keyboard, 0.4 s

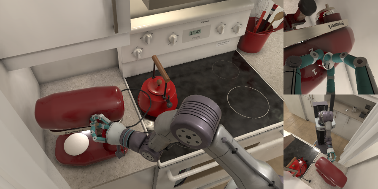R -159 673 413, -85 23 47, -47 -73 -50, 24, tips 0 -22 122, 8 5 117, -21 12 122. Camera 958, 0 77 63, 100 0 0

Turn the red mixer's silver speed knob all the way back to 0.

> d2 i4 q7 l27 x11 thumb 0 -7 3 index 10 6 5 middle -10 6 5
